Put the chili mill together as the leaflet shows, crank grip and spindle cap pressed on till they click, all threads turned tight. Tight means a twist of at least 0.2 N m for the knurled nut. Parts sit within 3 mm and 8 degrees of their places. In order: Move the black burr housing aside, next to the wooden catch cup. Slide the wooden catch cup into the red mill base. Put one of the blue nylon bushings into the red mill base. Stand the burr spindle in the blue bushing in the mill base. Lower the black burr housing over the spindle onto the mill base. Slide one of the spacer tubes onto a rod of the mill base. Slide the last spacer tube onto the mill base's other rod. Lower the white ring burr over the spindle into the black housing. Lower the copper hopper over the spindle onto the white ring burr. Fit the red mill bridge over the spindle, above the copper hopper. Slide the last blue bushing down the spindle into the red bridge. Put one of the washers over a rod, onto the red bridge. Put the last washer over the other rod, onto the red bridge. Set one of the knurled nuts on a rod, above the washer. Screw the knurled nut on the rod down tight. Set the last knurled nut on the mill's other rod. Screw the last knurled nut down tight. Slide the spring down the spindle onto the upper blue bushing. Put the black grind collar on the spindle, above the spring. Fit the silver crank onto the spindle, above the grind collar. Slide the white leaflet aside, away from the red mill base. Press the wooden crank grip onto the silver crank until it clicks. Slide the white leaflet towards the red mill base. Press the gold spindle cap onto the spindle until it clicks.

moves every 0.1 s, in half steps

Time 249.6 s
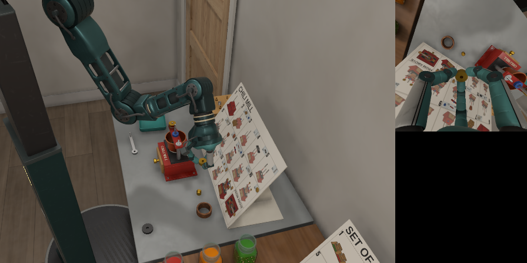C542 R515709448499600505465495594020t500482652i517510652m485509652e455684480

R500458500e500458500
R500460500e500458500
R500468500e496460501
R500480500e494470502
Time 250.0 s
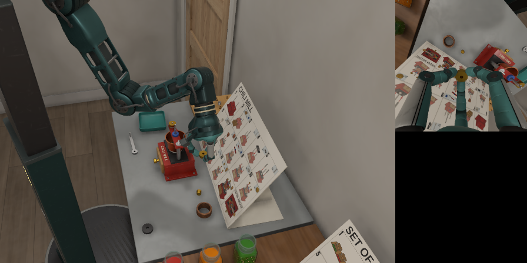C542 R515701448499600505465495594020t500482652i517510652m485509652e455675480

hold
hold
hold
hold
hold
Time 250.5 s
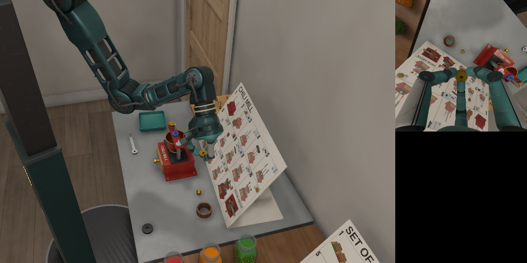C542 R516701448499600505465495594020t500482652i517510652m485509652e455673480

R489494523500488500500
R477492547500474500500
R464500569497462499500i488491494m513492493
R452510582497454499500i488491494
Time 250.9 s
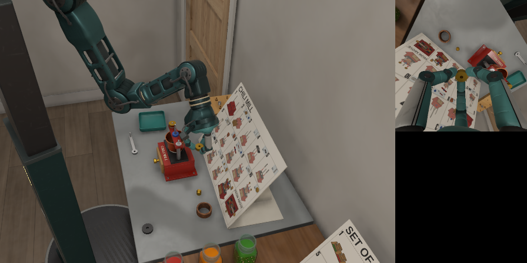C542 R511700456498600504450496586020t500482652i517510652m485509652e449676484

R440514586497448497500i488491494m513492493
R437516581497446497500i488491494m513492493
R444524566497454497500i488491494m513492493
R456530548499466498500i488491493m513492493
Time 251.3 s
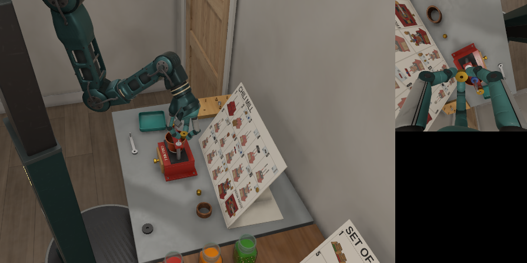C542 R499704473500600500422500562020t500482652i517510652m485509652e429680491

R474532527502480499500i488491493m513492493
R491530510i488491493m513492493
R500520500500500500500i488491494m513492493
Ri488491494m513492493
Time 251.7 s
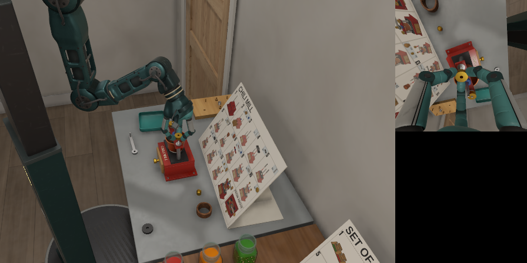C542 R495710477500600500417500555020t500482652i517510652m485509652e421681491

Ri488491494m513492493
Ri488491493m513492493
Ri488491493m513492493
Ri488491493m513492493
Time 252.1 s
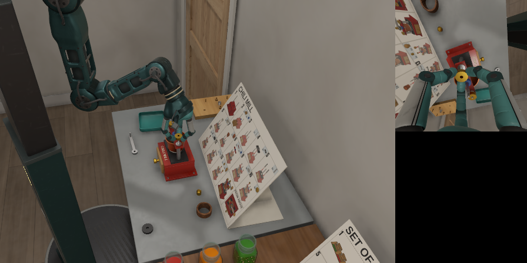C542 R495710476500600500417500555020t500482652i517510652m485509652e421681491

Ri488491493m513492493
Ri488491493m513492493
Ri488491493m513492493
Ri488491494m513492493
R500500500i488491494m513492493
R500504500i488491493m513492493
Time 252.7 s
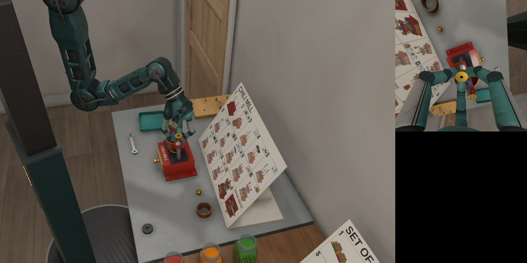C542 R495710476500600500417500555020t500482652i517510652m485509652e421681491

R500506500i488491493m513492493
R500506500i488491493m513492493
R500506500i488491493m513492493
R500508500i488491493m513492493
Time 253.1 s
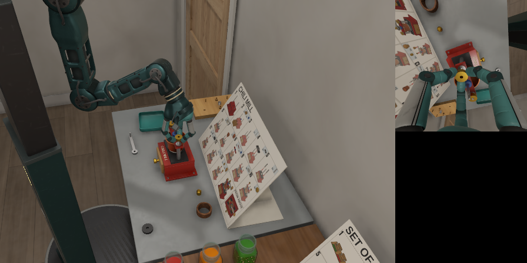C542 R495712476500600500417500555020t500482652i517510652m485509652e420681491

R500508500i488491493m513492493
Ri488491493m513492493
R500502500i488491493m513491493
Ri488491493m513491493
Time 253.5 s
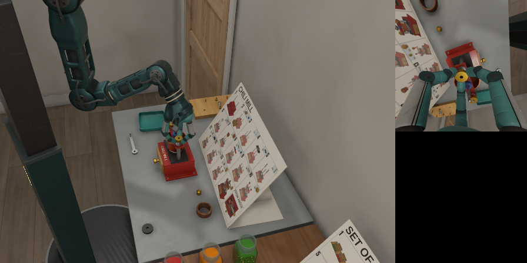C542 R495713476500600500417500555020t500482652i517510652m485509652e420681491

Ri488491493m513491493
Ri488491493m513491493
Ri488491493m513491493
Ri488491493m513491493
Ri488490493m513491493
Ri488490493m513491493
Ri488490493m513491493
Ri488490493m513491493
R501504502i488490493m513491493
R501508502i488490493m513491493
R498512501i488490493m513491493
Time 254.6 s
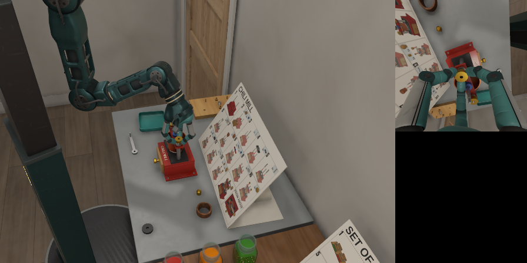C542 R495714477500600500417500555020t500482652i517510652m485509652e420681492

R498510501i488490493m512491493
R500506500i488490493m512491493
Ri488490493m512491493
Ri488490493m512491493
Ri488490493m512491493
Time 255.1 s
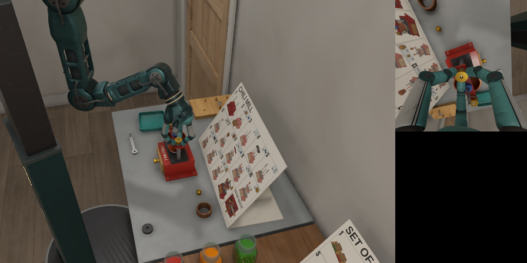C542 R495715476500600500417500555020t500482652i517510652m485509652e419681492

R501502502500506500500i488490493m512491493
R501502502500538500500i488490493m512491493
R501502502500574500500i488490493m512491493
R501502502500592500500i488490493m512491493
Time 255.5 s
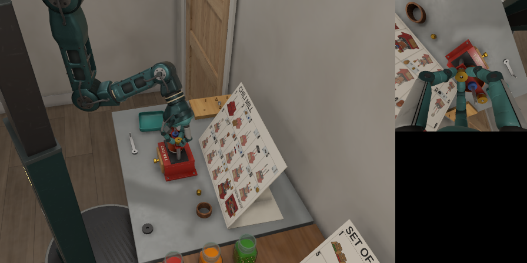C542 R495715476500600500441500581020t500482652i516509652m485509652e422681491

R501502502500588500500i489490493m512491493
R501502502500556500500i489490493m512491493
Ri489490493m512491493
R501502502501504502500i489490493m512491493
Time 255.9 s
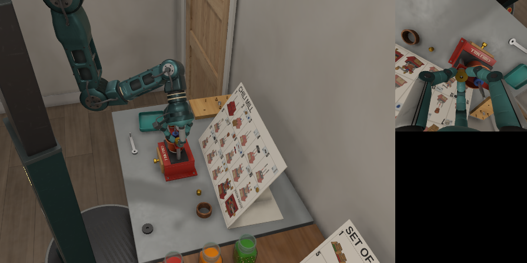C542 R495715476501600500471500596020t500482652i516510652m485509652e428680492

Ri489490494m512491493
Ri489490494m512491493
Rt500508497i491492496m509493495
Rt500503499i497497499m503498499
Rt500499500i500500499m499500500
Rt500499500i501501500m499501500
Rt500498500i501501500m499501500
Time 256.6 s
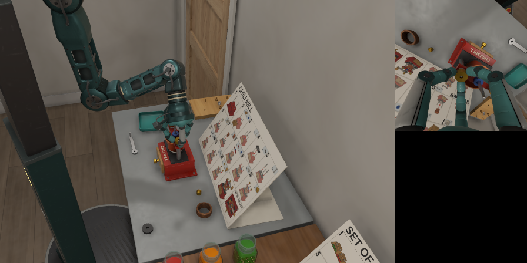C542 R495715476500600500472500596023t500480652i518510652m483510652e428680492

Rt500498500i502501500m498501500
Rt500494500i505503500m495503500
Rt500490500i508505500m491505500
Rt500492500i506504500
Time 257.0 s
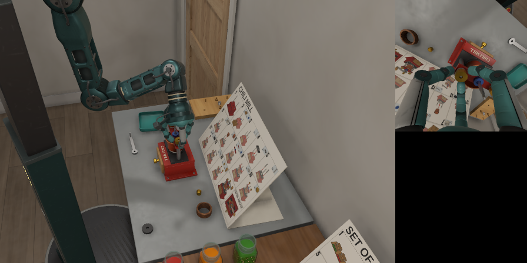C542 R495715477500600500472500596034t500474653i522513652m479512652e428680492

Rt500496500
hold
hold
R498500501
R490500508
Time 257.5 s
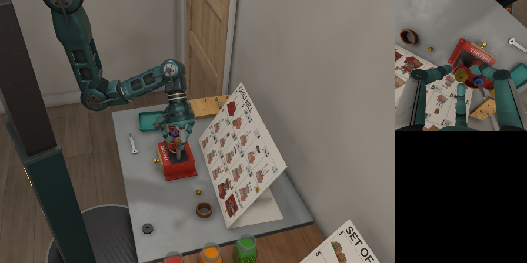C542 R495715477500600500472500596044t500470653i526515652m474515652e428680492

R482502513
R473502497
R472500476
R497500463
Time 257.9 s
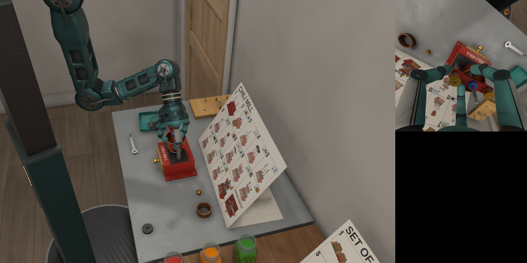C542 R490715476500600500471500596044t500470653i526515652m474515652e423681491

R526500462
R549500477
R552502502m507496499
R541500530
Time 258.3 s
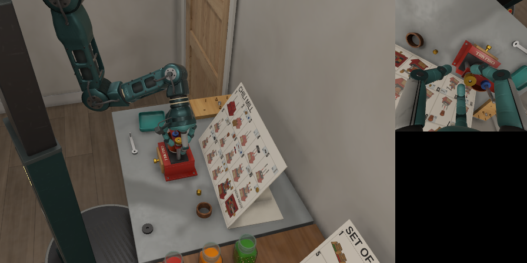C542 R498716472500600500471499596045t500470653i526515652m473516652e431680491

R518498549m501500500
R496498557
R474500546i492495499
R456502519i497498500
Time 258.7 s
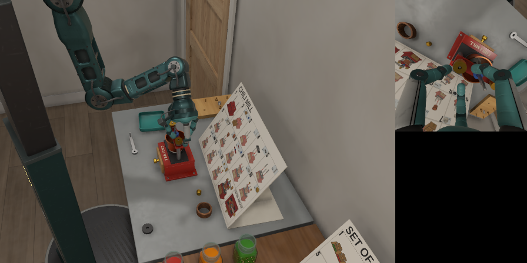C542 R497715482500600500471500596044t500470653i527515652m474515653e431680492

R450500491
R451502467
R468502454t500509498i501500500
R502500454
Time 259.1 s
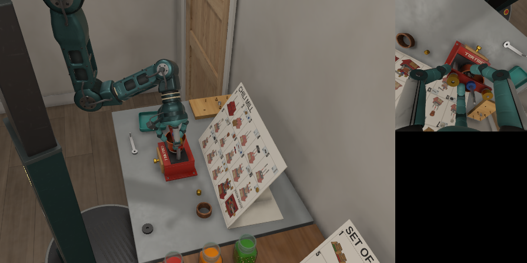C542 R490716476500600501471500596044t500469653i526515653m474515653e423681491

R533500462t500501500
R554500478t500499500
R555502499m507496498
R540500526m503498499
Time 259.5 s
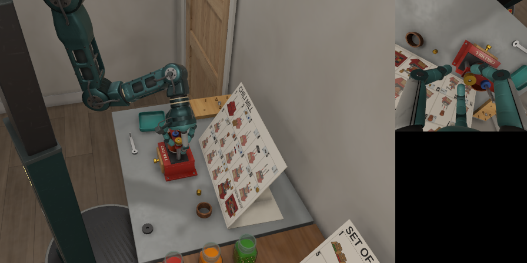C542 R498716472499600500471499596045t500470652i527516653m473515653e431680491

R518498547
R494498558i493496498
R473500548i491495498m499500500
R456502521i496498499
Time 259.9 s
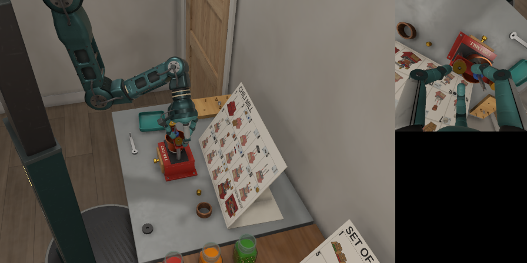C542 R497715482500600500471500596044t500469652i526515652m474515652e431680492

R452500490i499500500
R451502465t500506499
R466502455t500509498
R500498455
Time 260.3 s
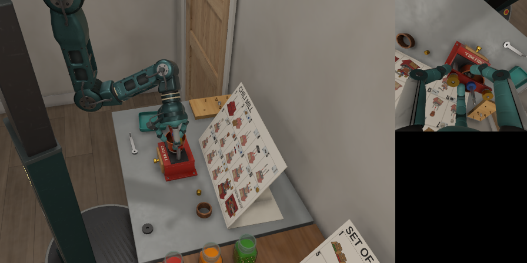C542 R490716476500600501471499596044t500470652i525515652m474515652e423681491

R533500462t500501500
R555500477t500499500m505497499
R557502498m508496498
R540500526t500499500m504498499
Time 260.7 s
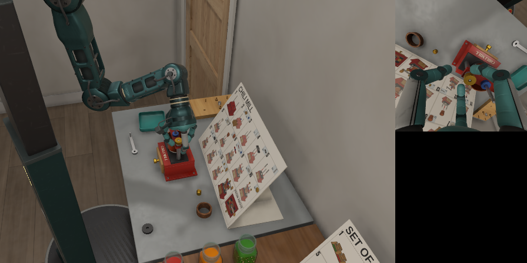C542 R498716472499600500471499596045t500470652i527515653m473515652e431680491

R518498549m501500500
R496498557
R473500548i491495498
R456502521i496498499
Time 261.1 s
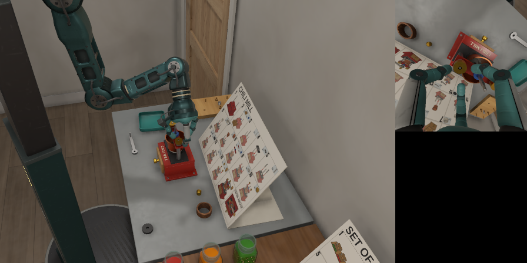C542 R497715482500600500471500596044t500469652i527515652m474515652e431680492

R452500490i499500500
R451502465t500506499
R466502455t500509498
R500498455t500504499
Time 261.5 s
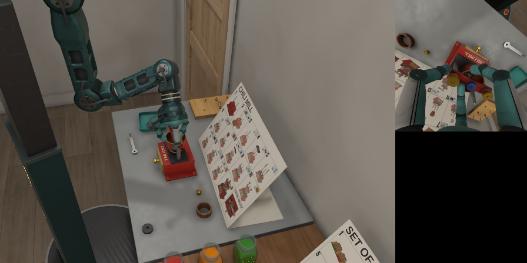C542 R490716476500600501471499596043t500470652i525515652m474515652e423681491

R533500462t500501500
R555500477t500499500
R557502498m508496498
R540500526t500499500m503498499
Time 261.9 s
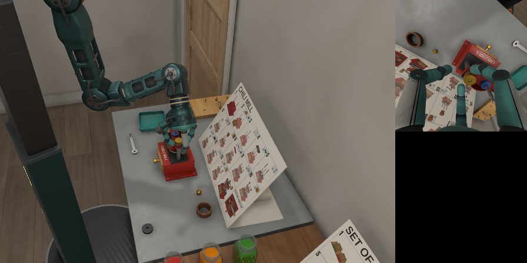C542 R498716472499600500471499596045t500470652i527516653m473515652e431680491

R518498549i499500500
R494498558i493496498m499500500
R473500548i491495498
R458502520i496498499
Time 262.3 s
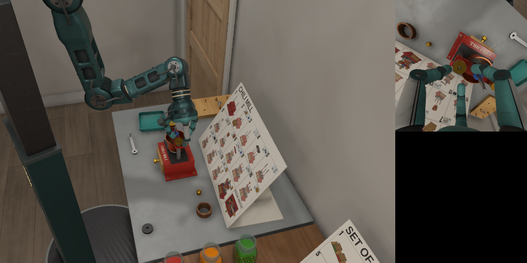C542 R497715482500600500471500596044t500469652i526515652m474515652e431680492

R452500490i499500500
R451502465t500506499i501501500
R466502455t500509498
R500498455t500504499
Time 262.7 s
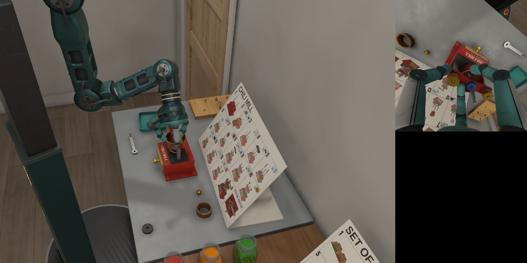C542 R490716476500600501471499596044t500470652i526515652m474515652e423681491

R533500462t500501500
R555500477t500499500m505497499
R557502498m508496498
R540500526t500499500m504498499
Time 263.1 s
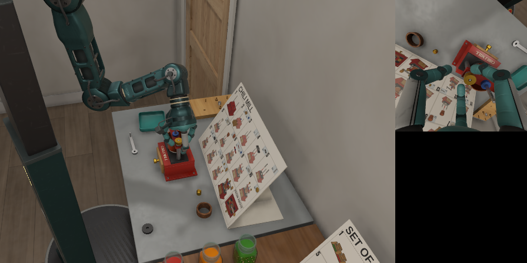C542 R499716472499600500471499596045t500470652i527516653m473515652e431680491

R516498549m501500500
R494498558i493496499
R473500548i491495498
R458502520i496498499
